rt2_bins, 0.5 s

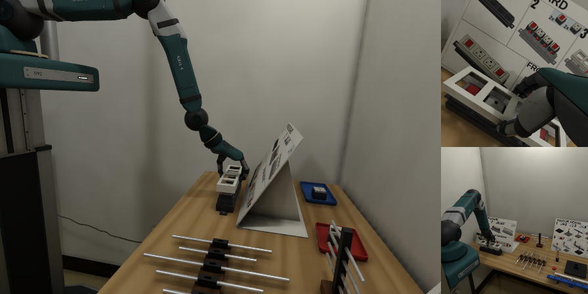R 590 298 845, -3 25 -97, 99 14 0, 52, tips 15 12 125, 20 79 125, 4 79 126. Base. Camera 800 -482 1115, -31 93 -21, 95 32 5

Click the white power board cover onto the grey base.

0 128 128 118 127 130 128 157 128 128 128 128 128 128 128 128 128 128 128 128
